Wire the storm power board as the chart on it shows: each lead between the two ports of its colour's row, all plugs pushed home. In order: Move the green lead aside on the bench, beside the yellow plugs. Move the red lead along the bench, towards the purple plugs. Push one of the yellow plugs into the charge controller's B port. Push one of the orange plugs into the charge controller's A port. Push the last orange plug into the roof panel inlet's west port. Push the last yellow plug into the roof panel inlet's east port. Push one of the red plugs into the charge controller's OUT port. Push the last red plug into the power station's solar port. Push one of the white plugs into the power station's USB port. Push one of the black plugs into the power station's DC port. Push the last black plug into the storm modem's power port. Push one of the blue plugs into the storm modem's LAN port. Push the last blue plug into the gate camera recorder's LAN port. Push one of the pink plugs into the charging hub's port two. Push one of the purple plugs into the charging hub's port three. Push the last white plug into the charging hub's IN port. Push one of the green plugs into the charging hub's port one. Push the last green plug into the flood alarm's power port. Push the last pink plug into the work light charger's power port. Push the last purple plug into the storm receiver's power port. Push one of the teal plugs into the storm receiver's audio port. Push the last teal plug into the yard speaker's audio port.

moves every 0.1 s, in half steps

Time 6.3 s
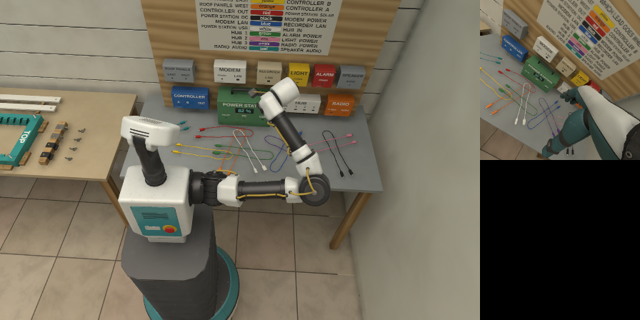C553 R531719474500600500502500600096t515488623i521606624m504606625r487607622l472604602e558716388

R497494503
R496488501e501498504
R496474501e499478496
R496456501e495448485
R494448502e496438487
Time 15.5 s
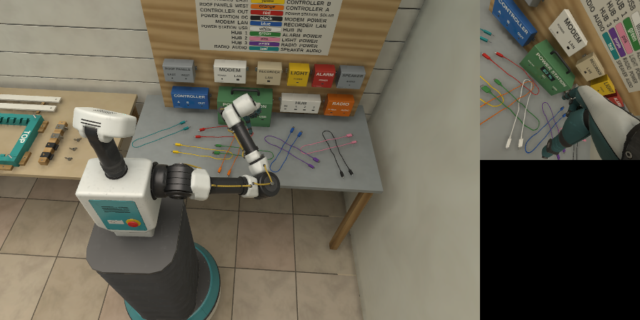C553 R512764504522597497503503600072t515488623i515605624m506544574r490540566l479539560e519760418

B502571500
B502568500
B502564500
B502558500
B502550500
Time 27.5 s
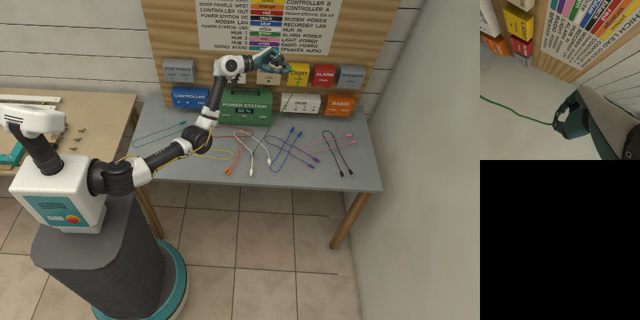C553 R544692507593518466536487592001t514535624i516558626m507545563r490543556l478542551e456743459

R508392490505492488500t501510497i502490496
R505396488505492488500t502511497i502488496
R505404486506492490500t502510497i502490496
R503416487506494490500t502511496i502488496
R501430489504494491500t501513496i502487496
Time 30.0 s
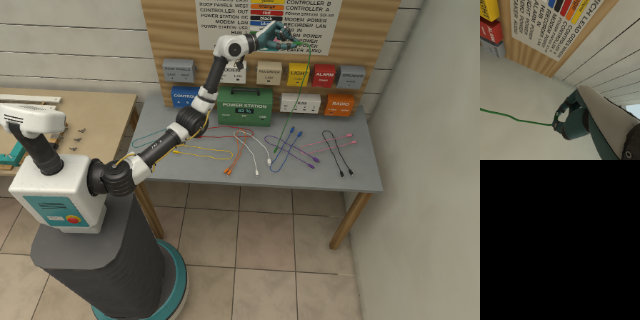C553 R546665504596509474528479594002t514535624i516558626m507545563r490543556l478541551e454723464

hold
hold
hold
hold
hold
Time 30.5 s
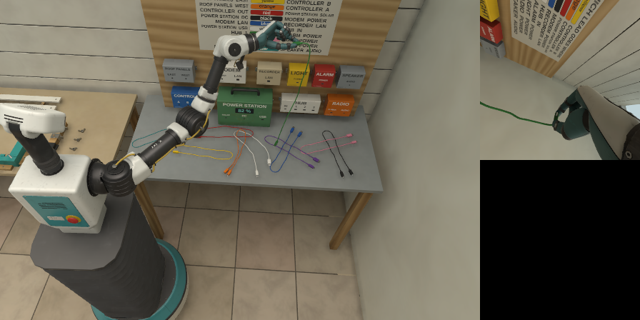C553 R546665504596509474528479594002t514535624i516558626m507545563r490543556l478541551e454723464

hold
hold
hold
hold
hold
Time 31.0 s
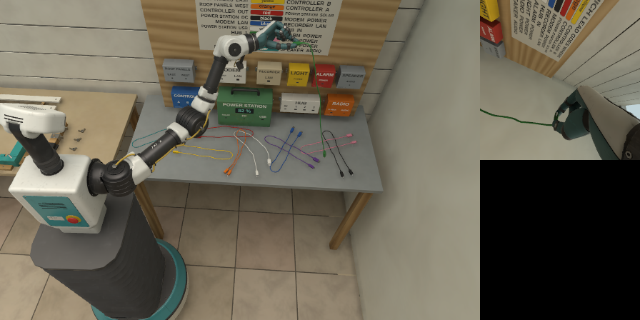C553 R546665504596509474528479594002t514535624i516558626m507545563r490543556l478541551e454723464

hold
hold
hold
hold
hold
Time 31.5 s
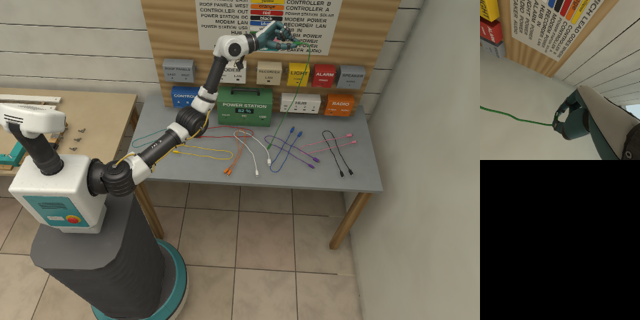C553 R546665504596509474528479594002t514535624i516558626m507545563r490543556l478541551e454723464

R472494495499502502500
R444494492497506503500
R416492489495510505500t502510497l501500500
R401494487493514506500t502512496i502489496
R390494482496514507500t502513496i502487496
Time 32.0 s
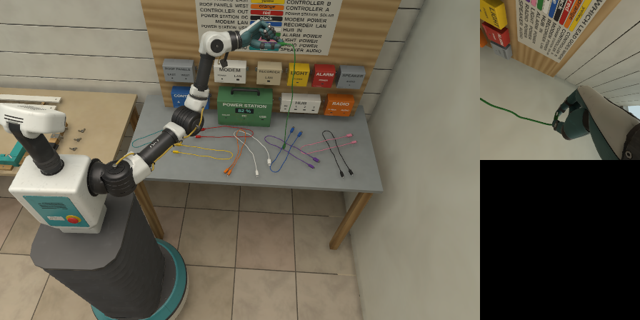C553 R532664503594511468533482593001t514535624i516558626m507545563r490543556l478541551e449726468

R385498481496512507500t502515495i503485495m500500499
R382496478498512507500t502516495i503483494
R385498479498510507500t502518494i503482493
R383500480500508506500i502482493
R383500482500508508500
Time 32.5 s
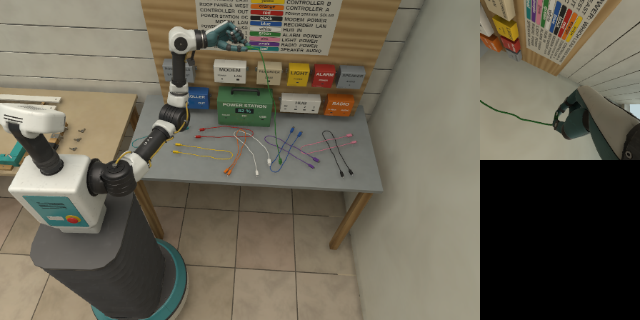C553 R504665498591515460542486590001t514535624i516558626m507545563r490543556l478541551e435730476

R383502482500506508500
R381502482500504506500
R381504482500504506500
R381504482500504506500
R381504482500502506500
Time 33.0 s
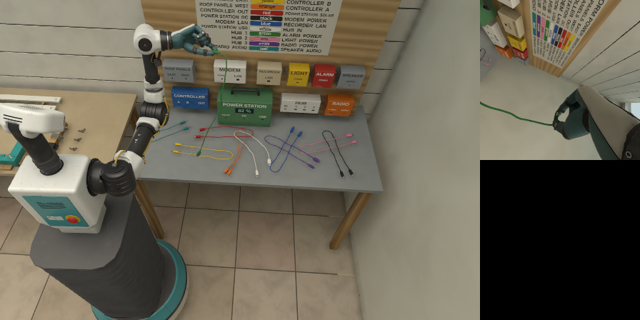C553 R472667494588521458545489588001t514535624i516557626m507545562r490543556l478541551e414731483

R384504484500500506500
R392504483500500506500
R405502484500500506500
R422502486499498504500
R439500487
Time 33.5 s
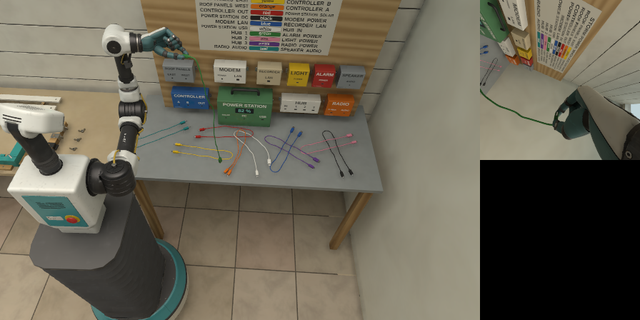C553 R449669491588525459544491589001t514535624i516557626m507545562r490543556l478541551e393731484

R462498491501500502500t503515495i503484494l500501499
Rt502510497i502490496
Rt502508497i502491497
Ri501491497m500500501l500500501
Rt501509498
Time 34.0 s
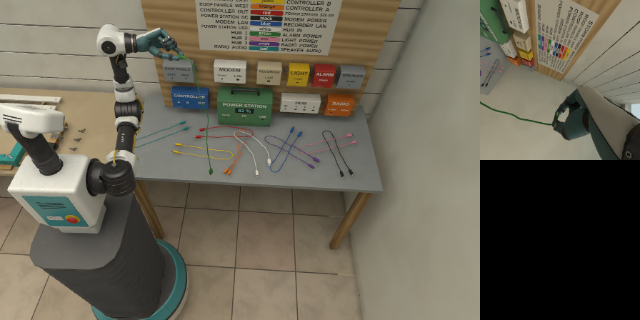C553 R446669490587526459545492589001t515535624i516558626m507545563r490543556l478542551e389731484

R495496497
hold
R494498500
hold
hold
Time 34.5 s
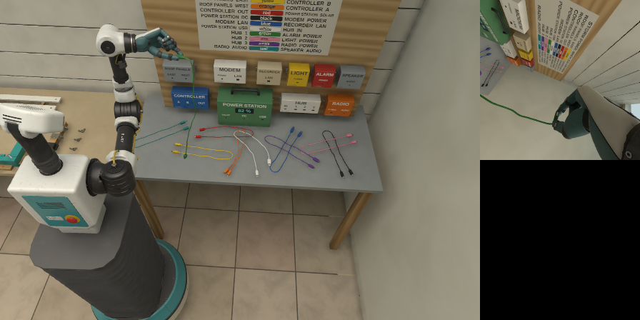C553 R446669491587525459545492589001t514535624i516558626m507545563r490543556l478542551e388731484

R497496497
hold
hold
hold
hold
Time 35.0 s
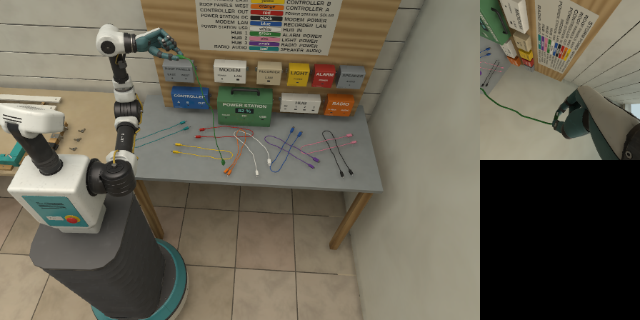C553 R446669490587525459545492589001t514535624i516558626m507545563r490543556l478542551e388731484

hold
hold
hold
hold
hold
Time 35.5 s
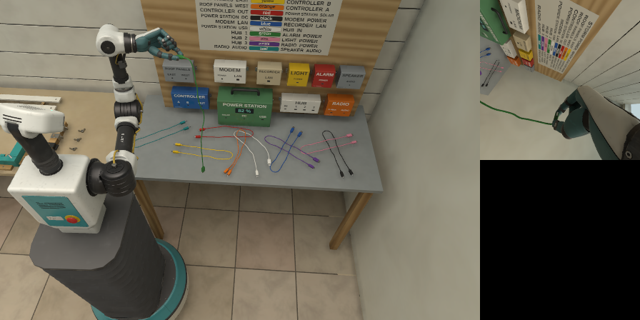C553 R446669490587526459545492589001t514535624i516558626m507545563r490543556l478542551e388731484

hold
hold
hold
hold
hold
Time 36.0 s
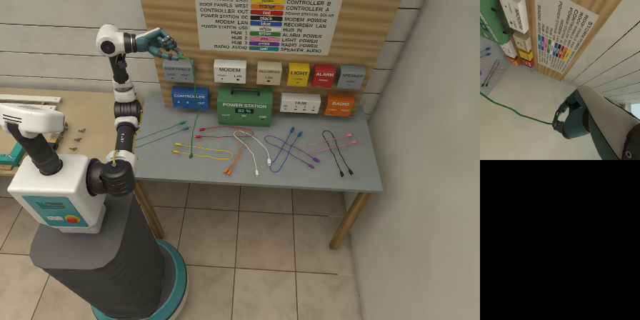C553 R446669490587525459545492589001t514535624i516558626m507545563r490543556l478542551e388731484

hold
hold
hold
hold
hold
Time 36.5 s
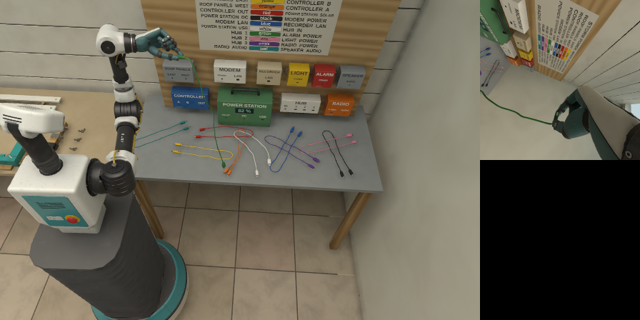C553 R446669490587525459545492589001t514535624i516558626m507545563r490543556l478542551e388731484

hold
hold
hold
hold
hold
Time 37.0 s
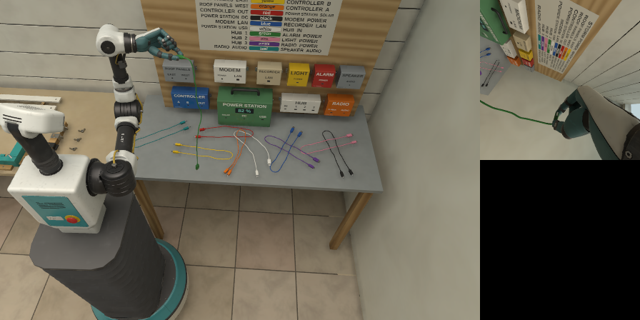C553 R446669490587525459545492589001t514535624i516558626m507545563r490543556l478542551e388731484

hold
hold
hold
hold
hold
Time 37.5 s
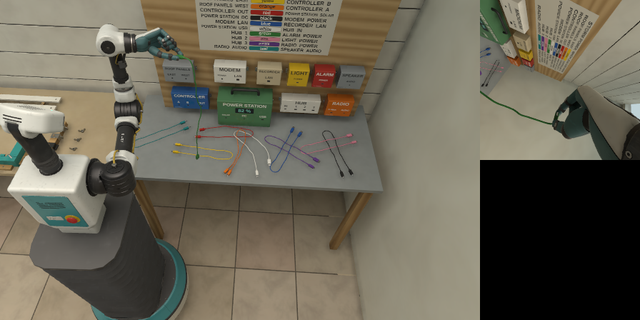C553 R446669490587525459545492589001t514535624i516558626m507545563r490543556l478542551e388731484

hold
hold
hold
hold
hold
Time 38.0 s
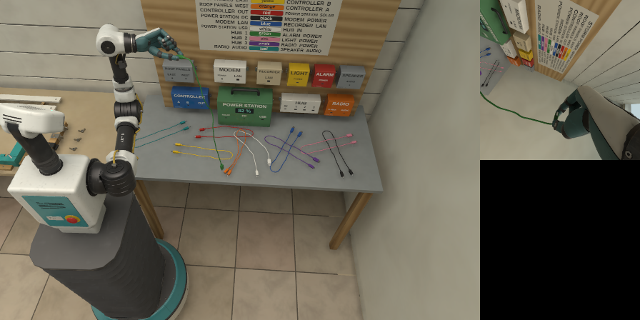C553 R446669490587525459545492589001t514535624i516558626m507545563r490543556l478542551e388731484

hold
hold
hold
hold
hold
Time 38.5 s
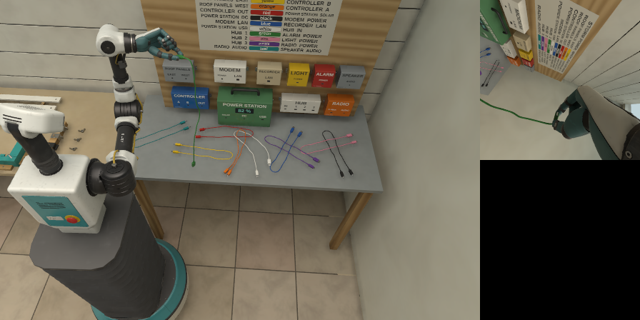C553 R446669490587525459545492589001t514535624i516558626m507545563r490543556l478542551e388731484

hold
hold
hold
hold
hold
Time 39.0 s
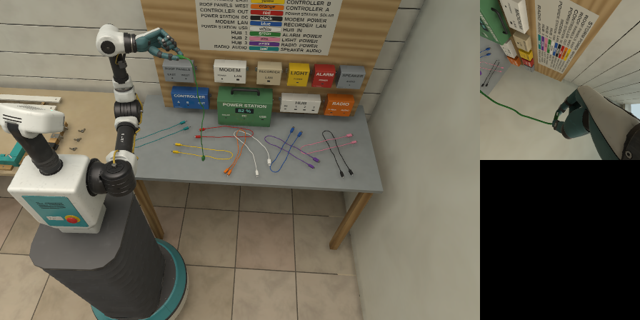C553 R446669490587525459545492589001t514535624i516558626m507545563r490543556l478542551e388731484

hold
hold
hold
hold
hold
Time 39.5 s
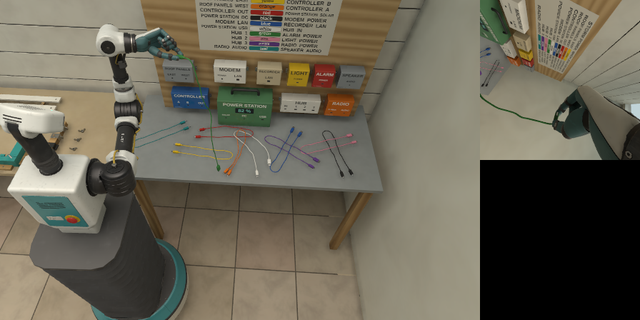C553 R446669490587525459545492589001t514535624i516558626m507545563r490543556l478542551e388731484

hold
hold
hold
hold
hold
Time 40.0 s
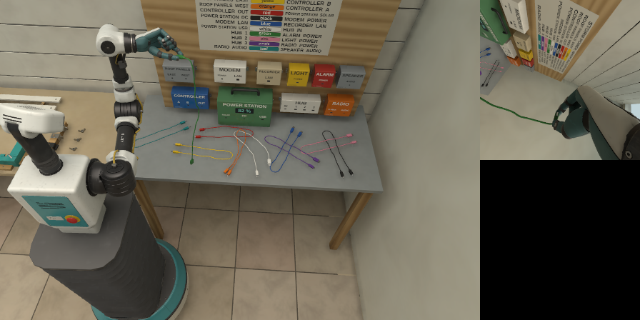C553 R446669490587525459545492589001t514535624i516558626m507545563r490543556l478542551e388731484

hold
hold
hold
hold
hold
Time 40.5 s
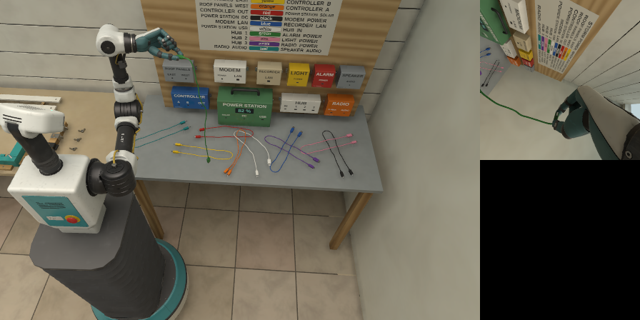C553 R446669490587525459545492589001t514535624i516558626m507545563r490543556l478542551e388731484

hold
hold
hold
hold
R499496498
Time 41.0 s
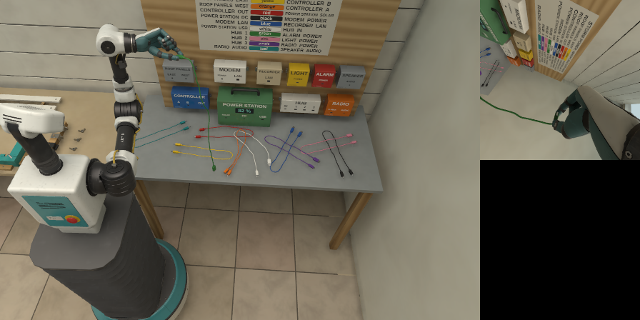C553 R446669490587525459545492589001t514535624i516558626m507545563r490543556l478542551e388731484

R501496502 B498502500
R503496503 B497503500
R503496503 B496504500
R505494503 B495505500
R511496510 B494507500
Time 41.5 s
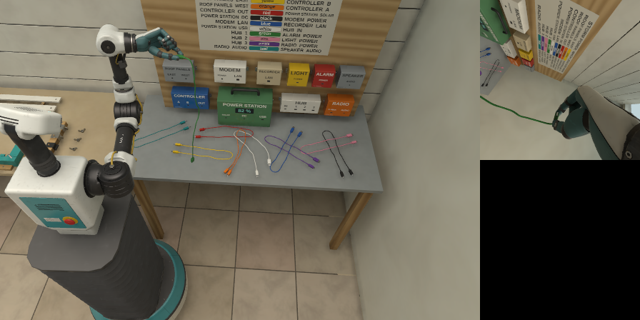C553 R446669491587525458545492589001t514535624i516558626m507545563r490543556l478542551e388731483

R513496511 B493508500
R514498513 B493508500
R516498514 B492509500
R519496516 B491510500
R519496518 B490511500
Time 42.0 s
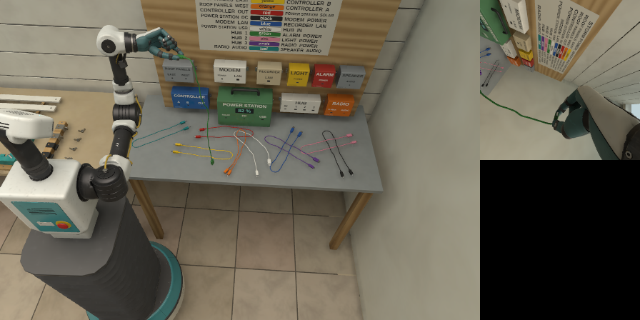C553 R446669491587526458545492589001t514535624i516558626m507545563r490543556l478542551e388731479

R519496516 B489511500
R520496520 B489512500
R522496521 B488513500
R522496521 B488513500
R522496521 B488513500
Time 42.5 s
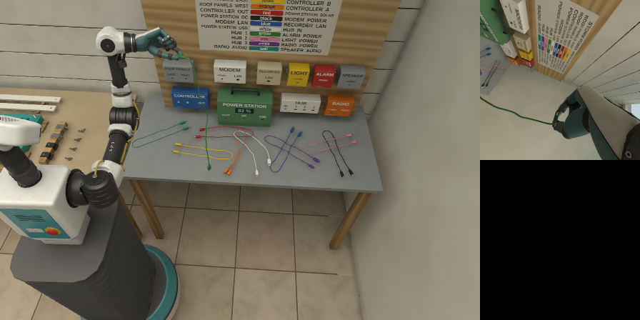C553 R445669491587525458545492589001t514535624i516558626m507545563r490543556l478542551e387730474

R524496520 B488513500
R525498522 B488513500
R524496520 B488513500
R524496520 B488513500
R522496519 B489512500
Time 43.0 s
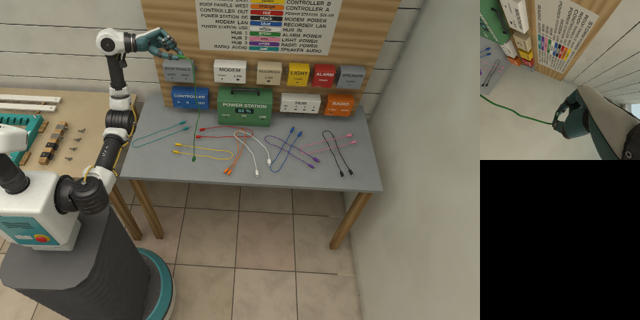C553 R446669491587526458545492589001t514535624i516558626m507545563r490543556l478542551e386728467

R522496519 B489512500
R522496519 B490512500
R519496518499498498500 B490511500
R516496514 B491510500
R516498514 B491509500
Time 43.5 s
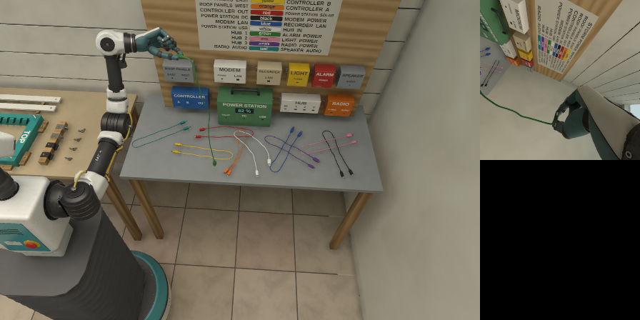C553 R445669491588525459544492589001t514535624i516558626m507545563r490543556l478542551e384727462

R516496512 B492508500
R511496511 B493507500
R508496508 B494506500
R506496507 B495506500
R505496505 B496505500
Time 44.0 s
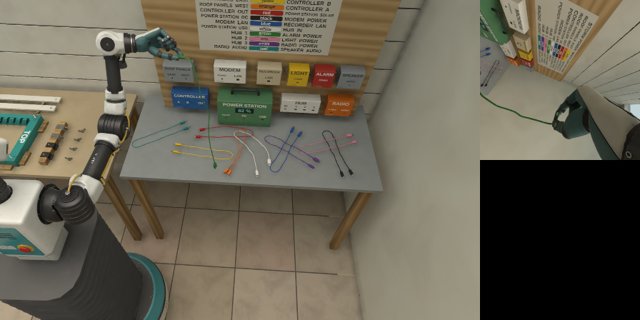C553 R445669491588525459544492589001t514535624i516558626m507545563r490543556l478542551e382726458

R503496503
B499501500
hold
R499496498
hold
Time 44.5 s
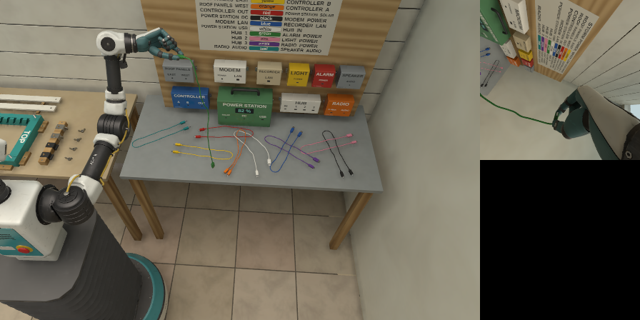C553 R446669491588525459544492589001t514535624i516558626m507545563r490543556l478542551e382725458

R495494495
hold
hold
hold
hold
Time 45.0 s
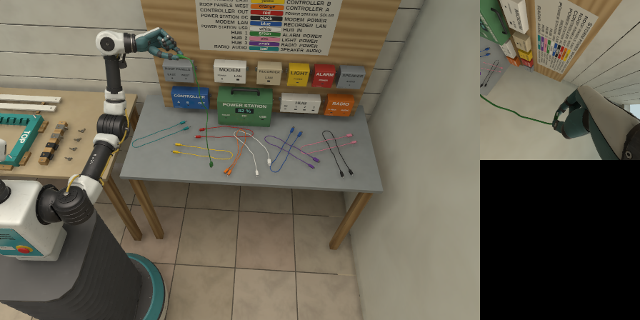C553 R446669491588525459544492589001t514535624i516558626m507545563r490543556l478542551e382725458

hold
hold
R478506512502488501500
R460518527503476503500
R435534536505464505500
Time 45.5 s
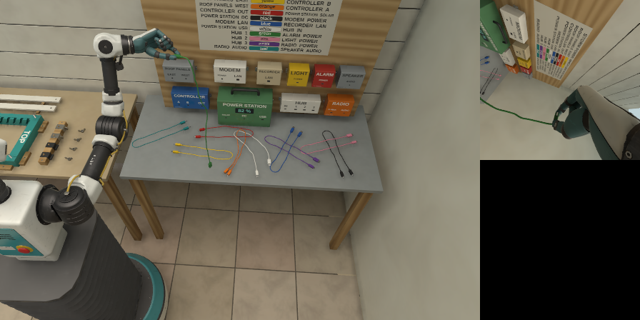C553 R442671494590526466537491592001t514535624i516558626m507545563r490543556l478542551e379727458

R423544531506460507500
R413558517507458512500
R411566501509456516500t500509497r500499500
R413572486509456518500t501511496i502489497
R415576477510458520500t501513495i502487496
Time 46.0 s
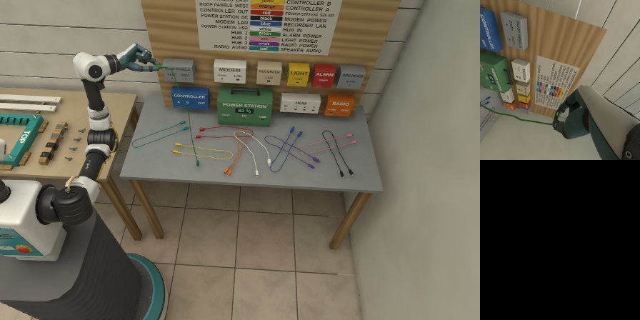C553 R420689499592538506499486599001t514536624i516558626m507545563r490543556l478542552e367743457

R416578473510458522500t501514495i502485495l501500499
R416578471510456522500t502515495i503483494m500500499r500501500
R418578472511454524500t502516494i503482493
R422578473509452525500t503517494i503481493
R425580477509450525500
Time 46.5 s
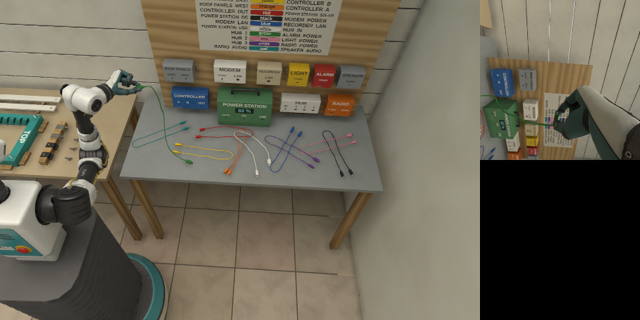C553 R399710494573552544465473590001t513536624i516558626m507545562r490543556l478542551e354760450

R425584483506448523500
R423584492502448522500
R423580498495448520500
R420580503488450518500
R419578507485452514500
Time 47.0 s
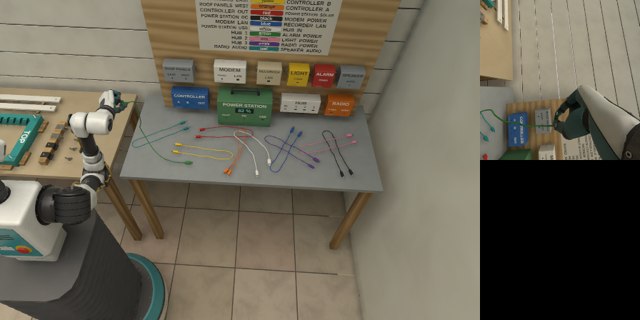C553 R381729493542562567437466570001t513536624i516558626m507545562r490543556l478542551e354778438

R417580506483452513500
R420582503480452511500
R428588501479454508500
R436594503480454503500
R450600513482458501500
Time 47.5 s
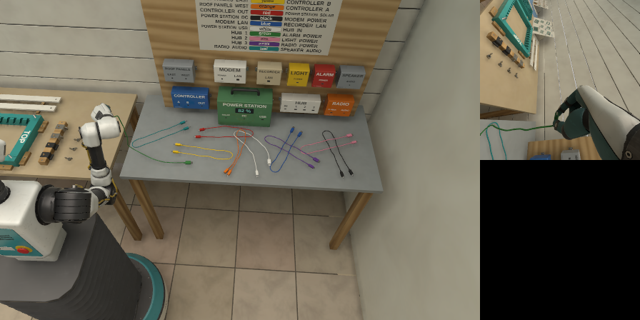C553 R361754494507575565414471543001t513536624i516558626m507545562r490543556l478542551e359791426

R465606524487466499500
R487608537493476498500
R506608546501488496500
R529602548508496490500
R549598543514502484500
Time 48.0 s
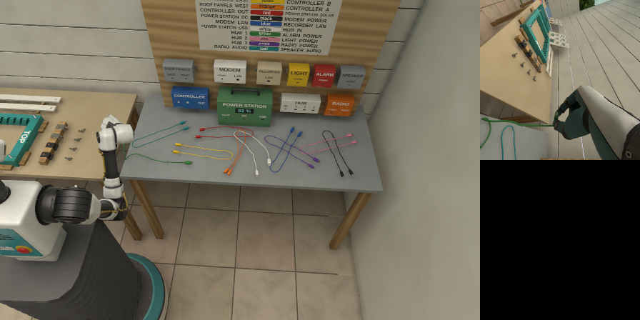C553 R361780504502576565408477530001t513536624i516558626m507545562r490543556l478542551e370800413

R563594533517502479500
R569592525515498477500
R573592516512494476500
R573592509511490478500
R573594501509488481500
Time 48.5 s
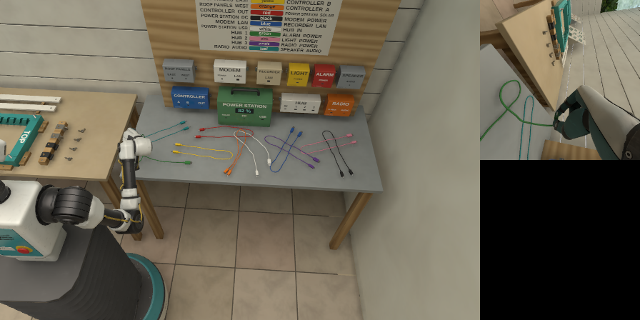C553 R379804510512567573403491524001t513536624i516558626m507545562r490543556l478542551e388803400

R574590497507486486500t503512496i502487495r499500499
R572590491505486488500t503508498i501491497
R568588484506488492500m500500501
R546578469505492495500r500500501l500500501
R524562456
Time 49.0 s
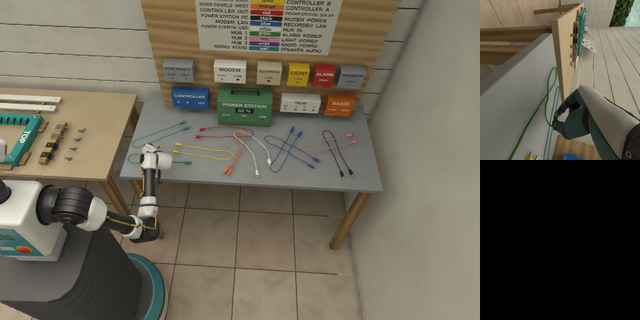C553 R394824507510563577401497515002t515535624i516558626m507545563r490543556l478542551e405799390

R505544455
R498532461
R494522469
R495518472
R495508483
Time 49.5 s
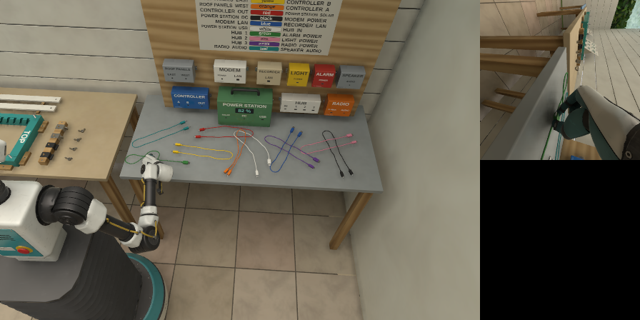C553 R394833497510563577401497514002t515535624i516558626m507545563r490543557l478542551e407799380

hold
hold
hold
R498498501
hold
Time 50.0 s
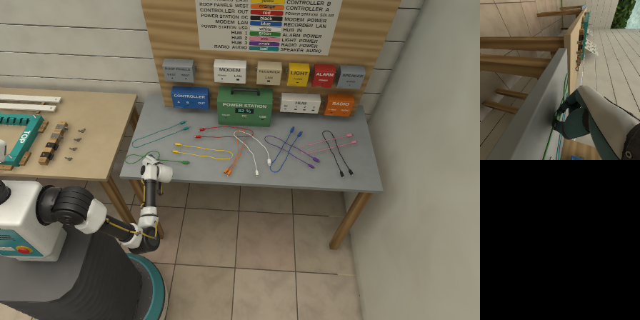C553 R394833497510563577401497514002t515535624i516558626m507545563r490543557l478542551e407799379

hold
R498498501t500506498i501495498
R496500501t500501500i500499500
Rt500498500i500502500
R498494501t500496500i499503500
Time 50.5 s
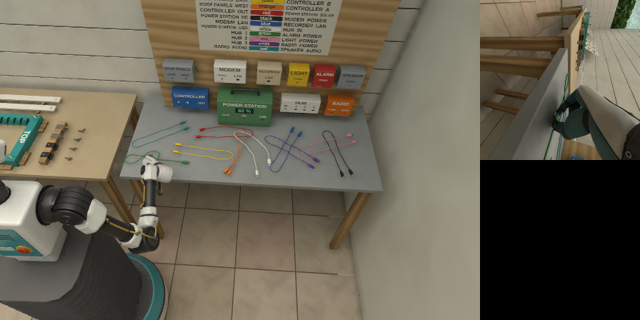C553 R394834497509563577401497514003t515534624i515560626m507545563r490543557l478542551e407800379

R498478501t500492500i499509499m500499502r500499501l500499501
R498460501t500492500m500500502r500499502
R498450501t500495500i500505499m500498505r500497504l500499503
R499448498t500499500m500497505r500499503l501498506
R498448499t500501500i500499500m499499506r500497504
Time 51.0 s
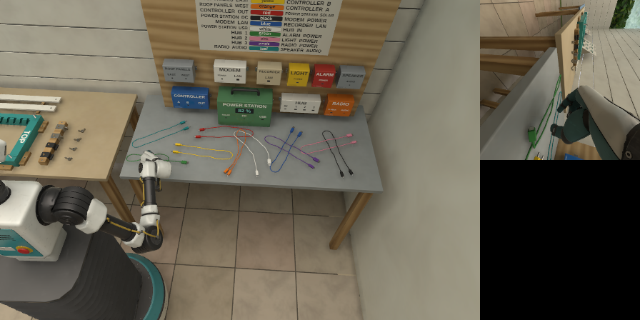C553 R394825497510563577401497514014t515526624i515567625m507543568r490541560l478540555e410798379

R498452499m499501505r500498503l500500503
R498466501t500501500r500499503l500500502
Rm500500502
Ri500499500m500500502
Rr500501502
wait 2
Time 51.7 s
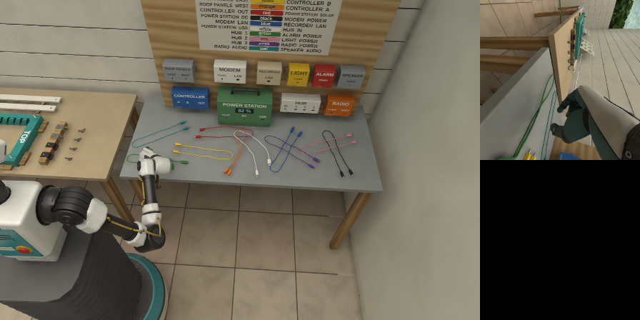C553 R394819497510563577401497514013t515527624i515567626m506543574r490540566l478539559e413796380

Rl501500501
R501498502
hold
hold
hold
R506472515498508501500t500501500i500499500
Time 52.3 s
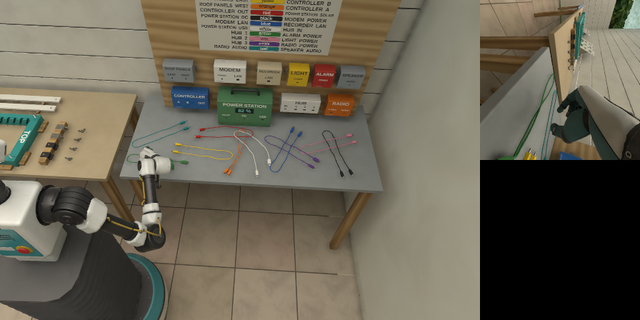C553 R394819497510563577401497514013t515527624i515567626m506543574r490540566l479539560e413796380

R515446531495520503500
R527432553492536508500
R534436565490548511500
R537442569489552513500
R535448561491550513500
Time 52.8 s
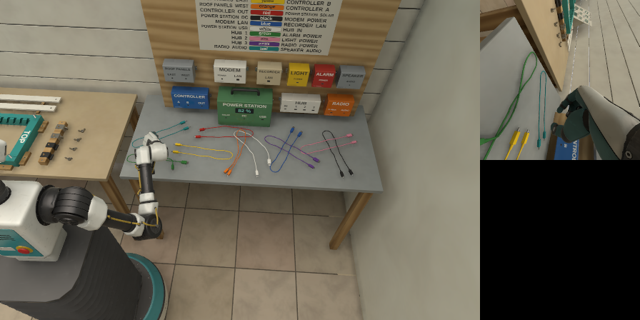C553 R402806509527569567410492543011t515528624i515566626m506543574r490540566l479539560e407798394

R530456550492542510500
R520464536494534508500
R510478520497520505500
hold
R499496498
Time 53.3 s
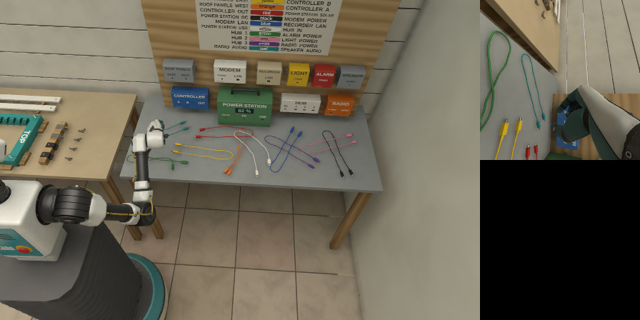C553 R408799517537574556424489564011t515528624i515566626m506543574r490540566l479539560e400797405

hold
hold
hold
hold
B506493500
B516482500
